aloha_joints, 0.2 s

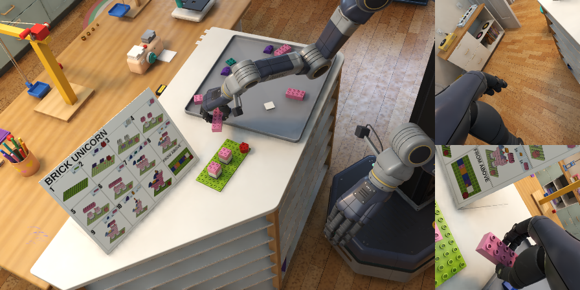R joints 32 33 -36 84 -10 -86 32, 558 -347 90, -10 -15 -98, 83 -56 0, 26, tips 15 28 124, 23 69 125, 6 69 125, -10 42 56, -22 42 51. L joints 46 52 -52 108 35 -98 26, 516 231 235, 0 0 -100, -100 0 0, 96, tips 15 12 123, 21 -106 124, 4 -106 125, -13 -107 122, -28 -104 102. Torso joints 573. Base. Camera 909 553 1139, -22 -59 -78, -86 49 -14
[0.801, 0.913, -0.907, 1.877, 0.603, -1.714, 0.456, 1.00, 0.015, 0.012, 0.123, 0.021, -0.106, 0.124, 0.004, -0.106, 0.125, -0.013, -0.107, 0.122, -0.028, -0.104, 0.102, 0.564, 0.582, -0.622, 1.464, -0.169, -1.502, 0.555, 0.27, 0.015, 0.028, 0.124, 0.023, 0.069, 0.125, 0.006, 0.069, 0.125, -0.010, 0.042, 0.056, -0.022, 0.042, 0.051, 0.573, 0.000, 0.000, 0.000]

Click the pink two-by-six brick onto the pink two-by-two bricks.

[0.802, 0.912, -0.906, 1.878, 0.604, -1.715, 0.456, 1.00, 0.015, 0.012, 0.123, 0.021, -0.106, 0.124, 0.004, -0.106, 0.125, -0.013, -0.107, 0.122, -0.028, -0.104, 0.102, 0.368, 0.714, -0.606, 1.266, -0.223, -1.591, 0.841, 0.12, 0.017, 0.046, 0.118, 0.022, 0.058, 0.123, 0.006, 0.059, 0.122, -0.011, 0.042, 0.057, -0.022, 0.042, 0.051, 0.573, 0.000, 0.000, 0.000]
